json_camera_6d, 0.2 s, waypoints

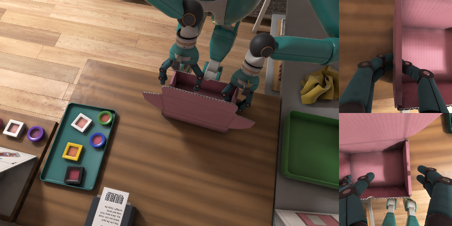R 35 -99 815, -8 68 73, -95 -28 16, 95, tips 0 -56 146, 12 56 147, -12 56 147. L 221 -25 867, -20 72 67, -94 -33 7, 4, tips 0 10 144, 12 -10 145, -12 -10 145. Base. Camera 817, -1 -39 -92
{"right": {"position": [0.035, -0.099, 0.815], "rotation": [-0.311, 0.676, -0.668, -0.947, -0.278, 0.160], "gripper": 0.095, "thumb": [0.000, -0.056, 0.146], "index": [0.012, 0.056, 0.147], "middle": [-0.012, 0.056, 0.147]}, "left": {"position": [0.221, -0.025, 0.867], "rotation": [-0.274, 0.613, -0.741, -0.941, -0.332, 0.074], "gripper": 0.004, "thumb": [0.000, 0.010, 0.144], "index": [0.012, -0.010, 0.145], "middle": [-0.012, -0.010, 0.145]}, "base": [0.000, 0.000, 0.000]}

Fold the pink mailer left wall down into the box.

{"right": {"position": [0.085, -0.085, 0.798], "rotation": [-0.692, 0.579, -0.431, -0.713, -0.452, 0.537], "gripper": 0.063, "thumb": [0.000, -0.044, 0.146], "index": [0.012, 0.035, 0.147], "middle": [-0.012, 0.035, 0.147]}, "left": {"position": [0.222, -0.023, 0.872], "rotation": [-0.275, 0.620, -0.735, -0.941, -0.331, 0.073], "gripper": 0.000, "thumb": [0.000, -0.007, 0.135], "index": [0.012, 0.005, 0.139], "middle": [-0.012, 0.003, 0.139]}, "base": [0.000, 0.000, 0.000]}
